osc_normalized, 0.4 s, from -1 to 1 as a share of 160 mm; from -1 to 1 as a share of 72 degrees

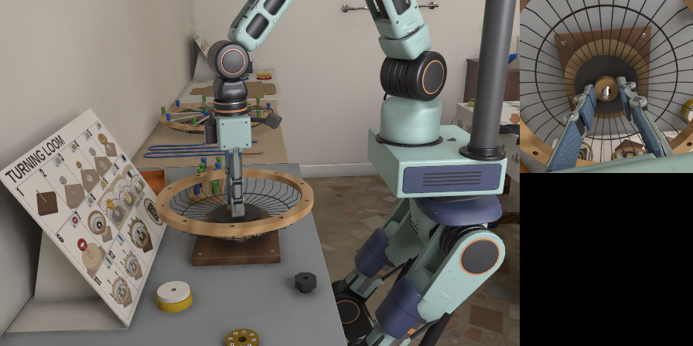R 427 178 96, 0 0 -100, -18 98 0, 35. Base. Camera 384 1102 487, -1 -94 -34, -100 2 -3

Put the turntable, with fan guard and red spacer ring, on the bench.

[0.001, 0.000, 0.086, 0.000, 0.000, 0.000, 0.65, 0.000, 0.000, 0.000]
